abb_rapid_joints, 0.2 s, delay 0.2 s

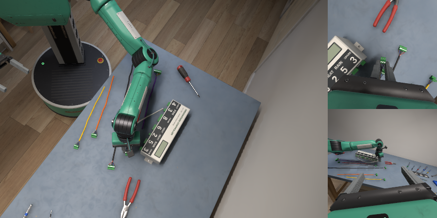R joints 45 32 -33 136 -128 62 -4, 508 -27 303, 55 80 -23, 81 -44 40, 110. L joints 61 36 -44 72 -127 93 17, 764 358 72, 25 -1 -97, -6 -100 -1, 14. Torso joints 565. Camera 1012 362 1182, -35 15 -92, 13 99 11
T_ROB_R: MoveAbsJ [45.3,32.0,-32.6,136.2,-127.9,62.4,-4.5], vmax, fine, tool0;
T_ROB_R: g_MoveTo 110.0;
T_ROB_L: MoveAbsJ [61.5,36.0,-44.2,71.7,-126.9,92.9,17.4], vmax, fine, tool0;
T_ROB_L: g_MoveTo 14.5;
Set_torso [564.9];

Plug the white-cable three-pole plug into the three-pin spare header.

T_ROB_R: MoveAbsJ [45.4,31.9,-32.6,136.2,-127.8,62.6,-4.4], vmax, fine, tool0;
T_ROB_L: MoveAbsJ [60.0,35.8,-42.2,75.9,-132.0,98.1,36.2], vmax, fine, tool0;
T_ROB_L: g_MoveTo 0.3;
Set_torso [563.7];
